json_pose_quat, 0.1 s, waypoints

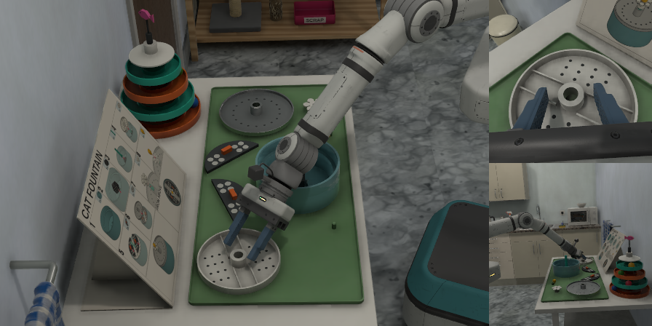R 471 769 44, 25 76 -60, 95 -32 -1, 56. Camera -81 1809 1241, 35 -69 -64, -91 -42 -5
{"arm": {"position": [0.471, 0.769, 0.044], "rotation": [0.263, -0.728, -0.522, -0.360], "gripper": 0.056}}

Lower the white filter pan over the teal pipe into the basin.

{"arm": {"position": [0.473, 0.775, 0.035], "rotation": [0.263, -0.727, -0.522, -0.360]}}
